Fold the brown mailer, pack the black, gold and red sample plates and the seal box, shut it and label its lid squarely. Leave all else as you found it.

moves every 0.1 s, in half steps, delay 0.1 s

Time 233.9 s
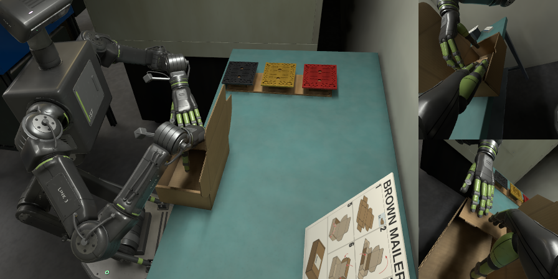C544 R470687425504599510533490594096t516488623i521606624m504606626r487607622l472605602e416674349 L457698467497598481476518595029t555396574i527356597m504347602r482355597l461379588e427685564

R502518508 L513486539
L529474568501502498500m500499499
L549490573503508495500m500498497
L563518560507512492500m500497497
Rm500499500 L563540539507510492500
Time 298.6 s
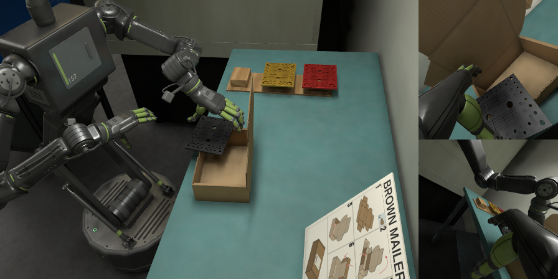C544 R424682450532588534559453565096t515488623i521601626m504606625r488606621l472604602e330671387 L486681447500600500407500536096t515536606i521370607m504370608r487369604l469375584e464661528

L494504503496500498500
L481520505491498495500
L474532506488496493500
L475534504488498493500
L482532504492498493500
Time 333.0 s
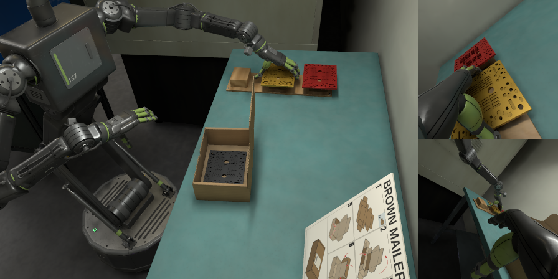C544 R424682450532588534559453566096t515488623i521601626m504606625r488606621l472604602e330671387 L547702534504600492403506524096t515532610i521374611m504375613r488375610l471380589e458652586

Lt500492504i500508504m500501499r500504502l500501501
Lt500477509i500516506m500503498r500506502
Lt501463512i500523509m500507499r500507503
Lt500467511m500508501
Lt500465509i500526509m500513504r501507503l500504503
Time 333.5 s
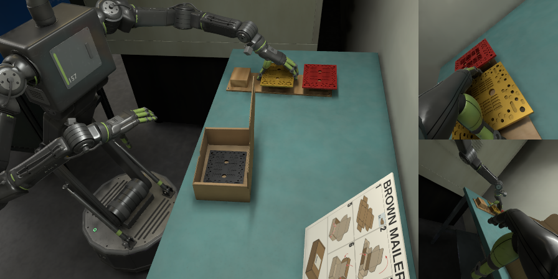C544 R424682450532588534559453566096t515488623i521601626m504606625r488606621l472604602e330671387 L547702534505600492403506524096t516523616i521379614m504381616r487379613l472385595e458652586

Lt500466508
Li499527509m500513504
Lt499469507r500507503
L495508502
L495506502
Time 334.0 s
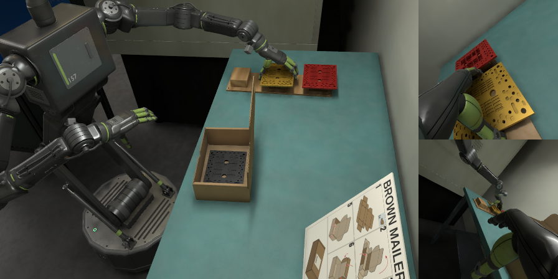C544 R424682450532588534559453566096t515488623i521601626m504606625r488606621l472604602e331671387 L547701534504600492403506524096t516517619i521381615m504383618r488381614l472389597e458652586

hold
L495502502
hold
L496500500t498471506i500525508r501506503
hold
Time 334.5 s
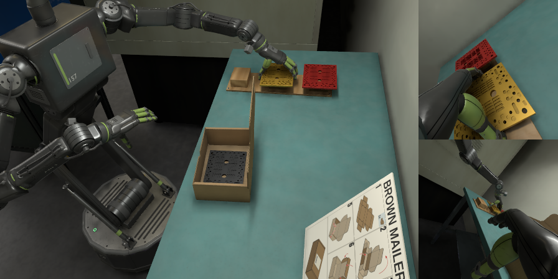C544 R424682450532588534559453566096t515488623i521601626m504606625r488606621l472604602e331671387 L547701534504600492403506524096t516517619i521382616m504385618r487383615l472389598e458652586

hold
L497496501t498474506i500523507m501510502r501507503
L497492501t498477506i500521507m501509502
L497488501t498479506i500520507m501508502
L497484501t498481506i499519507m500507502r500506502
L498482499t499482505i499517506m500506501r500505502
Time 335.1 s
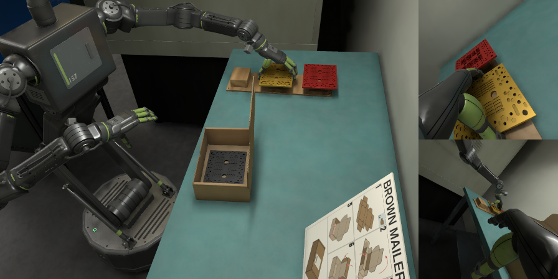C544 R424682450532588534559453566096t515488623i521601626m504606625r488606621l472604602e330671387 L547700534504600493403505524096t514519619i522384617m504386619r488384616l472389598e458652587

L498482499t499483505i499516505m500505501
L498486499t500486505i499514505m500504501r500504502
L498490499t500488504i499512504
Lt500489504i499511504m500502500r500503501
Lt500490504i500510504r500503501
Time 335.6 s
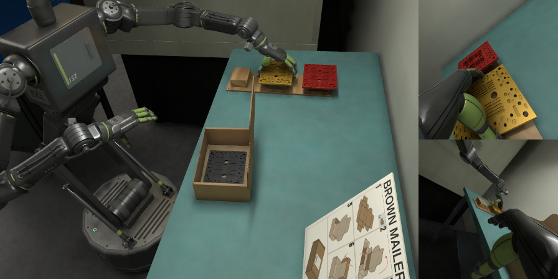C544 R424682450532588534559453566096t515488623i521601626m504606625r488606621l472604602e330671387 L547698534504600493403506524096t514522617i521385618m504387620r488385617l472389598e458651587

Lt500492503i500509504m500501500
Lt499493502r500502501
L496494500i499509503
L496492500t499495502i499509503
Li499508503m500501500
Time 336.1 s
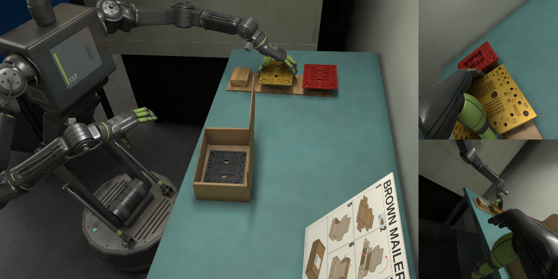C544 R424682450532588534559453566096t515488623i521601626m504606625r488606621l472604602e330671387 L547698534504600492403506524096t515521618i521384618m504386619r488385617l472389598e458651587

L497494501t499497501
hold
Li500508503
L496486498
L496470498
L496454498
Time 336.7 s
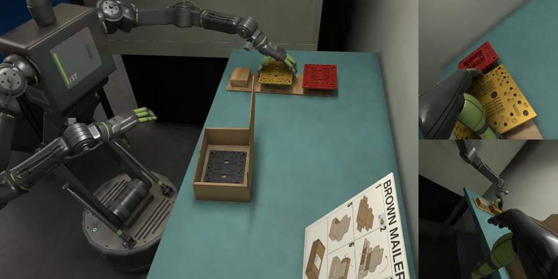C544 R424682450532588534559453566096t515488623i521601626m504606625r488606621l472604602e330671387 L547697534504600493403506524096t515521618i521384618m504386619r488385617l472389598e458651587

L496442498
L482442488500502500500
L459454471502504501500
L440470456504506500500
L424482442504508502500
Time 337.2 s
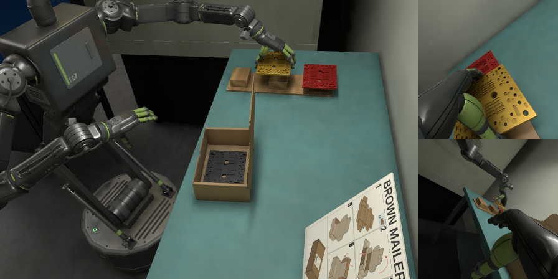C544 R424682450532588534559453566096t515488623i521601626m504606625r488606621l472604602e330671387 L543685531504600493403506525096t515521618i521384618m504386619r488385617l472389598e458647589

L417490436504508502500
L419494432502508501500e502502496
L421496429501508503500e507506488
L423496428501506503500e510512478
L425498424499504502500
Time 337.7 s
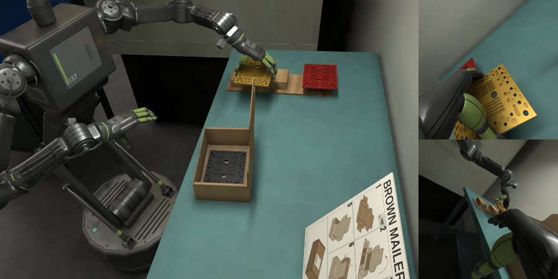C544 R424682450532588534559453566096t515488623i521601626m504606625r488606621l472604602e331671387 L522683514503600495405504532096t515521618i521384618m504386619r488385617l472389598e458648589

L428498424498502504500
L429498422498502504500t498496502m500503501
L433496419497500501500
L434494416497498501500
L437492415496496500500t499490503i500512505m500507503r500501501l500504503
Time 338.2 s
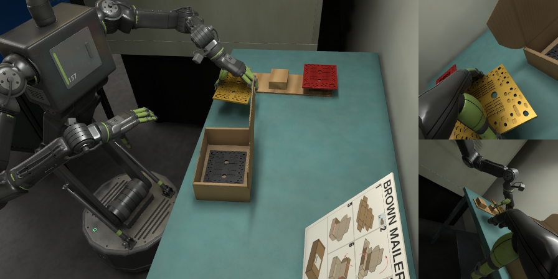C544 R424682450532588534559453566096t515488623i521601626m504606625r488606621l472604602e330671387 L503684493501600493406503533096t514522617i521385618m504386620r488385617l472389598e462654578

L443492414496494500500e519520417
L449490410498492499500e518514405
L453486408498490499500t499493502i500510504m500504501r500503501e513512393
L458486406498490499500t499496502i500508504m500503501r500502501e505508388
L466488404499488497500t500498500i500507503m500502500e498502387
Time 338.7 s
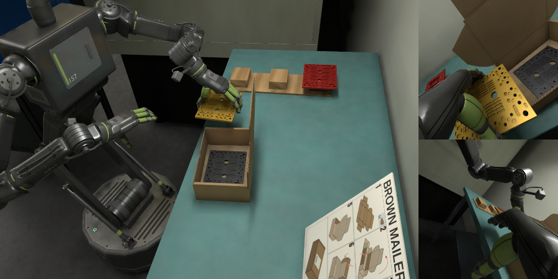C544 R424682450532588534559453566096t515488623i521601626m504606625r488606621l472604602e331671387 L489682468502600490404505527096t515521618i521385618m504387621r488385617l472393600e466660553

L473490400499488497500t499500500i500506503m500501500e491496388
L482494401500490496500t499500500m500501500e485492391
L492500399500490496500t498501499i500505502m500501500e478486394
L500508400502492496500t499501499i500504502m500500499e472482398
L508514402502494496500t499501499r501502500e468478405
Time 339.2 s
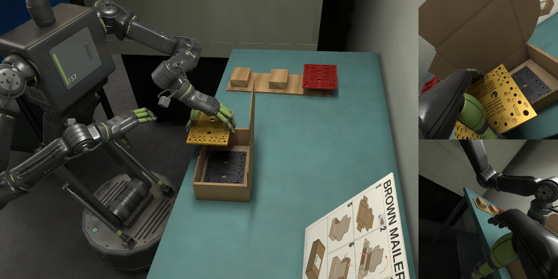C544 R424682450532588534559453566096t515488623i521601626m504606625r488606621l472604602e330671387 L483681441506599491402507516096t516522617i521384618m504386621r488385617l472393600e463659523

L509514425502496496500t498499500i500505502m500501500
L506506469t498495502i500507503m500502501
Lt500489504i500506502m500502501r499499500l500494495
L501500507t501502500i500497499m500498500r499497499
Lt501503499i500495498m500497499
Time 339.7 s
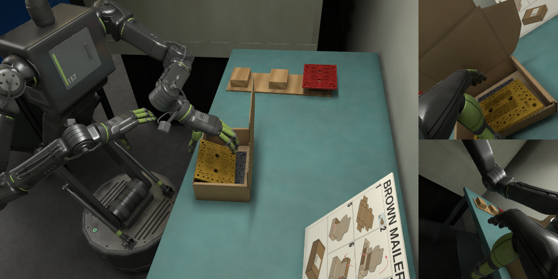C544 R424682450532588535559453565096t515488623i521601626m504606625r488606621l472604602e330671387 L485684425508599493401509513096t514518618i521390621m504387621r488386617l472392600e458655508

Ll500498499
L499500502
L501502503
hold
L502500505
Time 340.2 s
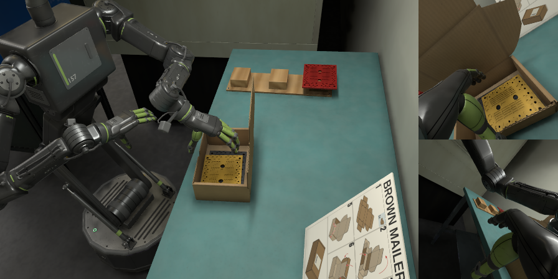C544 R424682450532588535559453565096t515488623i521601626m504606625r488606621l472604602e330671387 L485685425508599493401509513096t515521618i521385619m504384620r488384616l472387596e458655508

hold
hold
L506496497503500504500t500496503i500507504m500506504r500507504l500506504
L512496491506500506500t500490506i500512506m500512505r500513505l500511507
L514494487506500506500i500513505m500513504r500513504l500510507
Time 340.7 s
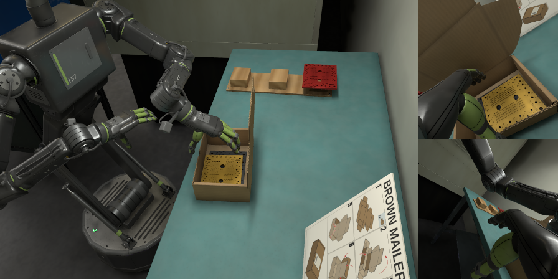C544 R424682450532588534559453565096t515488623i521601626m504606625r488606621l472604602e330671387 L486685425507600494401508513096t515520618i521386620m504385621r488385617l472388597e457655507

L514496487505500507500t500488504i500512503m500512502r500511502l500509506
L513500489505500507500t500488502i500508501m500512501r500512501
L510508490504500505500i500506500m500506500r500506500l500505503e495478484
L507524492t500497500i500505500m500505500r500505500l500502501e499484490
L504542497502500501500t500496500i500504500m500503500r500502500l500503501e497496496
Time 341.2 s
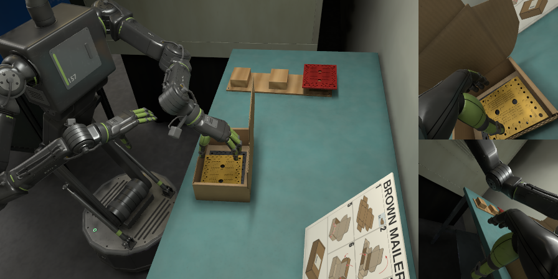C544 R424682450532588534559453565096t515488623i521601626m504606625r488606621l472604602e330671387 L489686421500600499401501513083t515502625i521404625m504405625r488405622l472402606e456650501

L502554501t500495500m500502500r500502500l500503501e499500497
L500554500t500480501i500510501m500506500e499498497
L499544502t500496500i500504500m500502500e499496497
L499534502t500504499i500498500m500499500e497496496
L498526504m500498500e498498499
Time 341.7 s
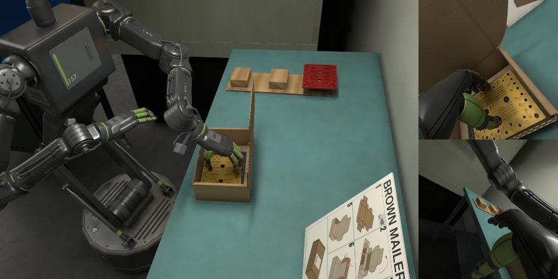C544 R424682450532588534559453565096t515488623i521601626m504606625r488606621l472604602e331671387 L490699420500600500401500513062t515489625i521414626m504410625r488407622l473410609e455649501

L498520504e497500496
L498510504e498500499
L498510504
hold
hold
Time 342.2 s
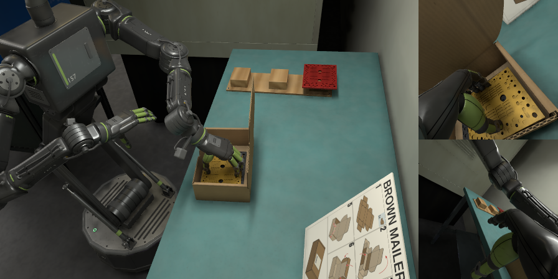C544 R424682450532588534559453566096t515488623i521601626m504606625r488606621l472604602e331671387 L490702420501600500401501513074t515498624i521409626m504408625r488407622l473410609e455648500

L500508504m500499501
L501506507
L503506511i500499499
L507506516
L512506520t500500501m500498502
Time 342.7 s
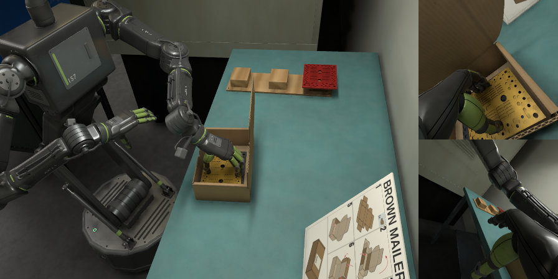C544 R424682450532588535559453565096t515488623i521601626m504606625r488606621l472604602e331671387 L491702420501600500401501514074t515499624i521408625m505410625r488407622l473410609e456648501

L513506523
L513506523i500500501m499497502
L512506520t500499500m499496501
L507506516m498496501
Lt500498500i500503500m499499500
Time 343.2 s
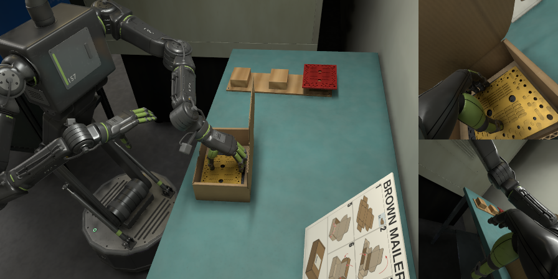C544 R424682450532588534559453565096t515488623i521601626m504606625r488606621l472604602e331671387 L494702424501600500401501514074t515498625i521408626m505410626r488407622l473410609e458648504

Lt500490500i500507500m499502499
Lt500501500i500500499m499499500
L499502506t500497500i500504500m499506500r500506500l499505500
L493476508t500490500i500512500m500512501r500512500l499511500
L486446513r500512500l500511500
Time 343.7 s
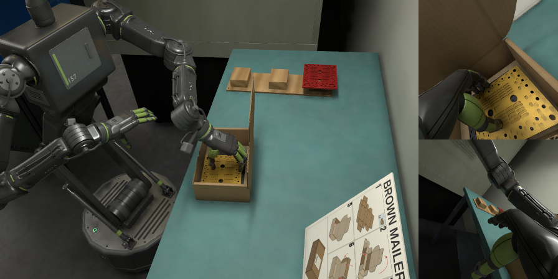C544 R424682450532588535559453565096t515488623i521601626m504606625r488606621l472604602e331671387 L494702425500600500401500513068t515495625i521413625m504412625r488411622l473413609e459648505

L481428514t500491500i500505500r500511500l500504500
L473432515t500498500i500501500r500506500l500502500e516468513
L460440519t500485498i500510499m500506499l500502500
L447452526t500497500i500503500m500503500r500501500
L440472531500500500500t500494499i500504499m500503499
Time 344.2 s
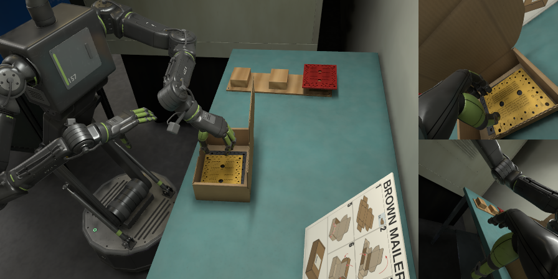C544 R424682450532588535559453565096t515488623i521601626m504606625r488606621l472604602e330671387 L486686429501600500401501513038t515479624i521428625m504425625r488424622l473422609e463642509

L437492531499500497500t500504500i500496500m500499500
L452514526
L471530516m500499500
L489540508
L496546503e495520502
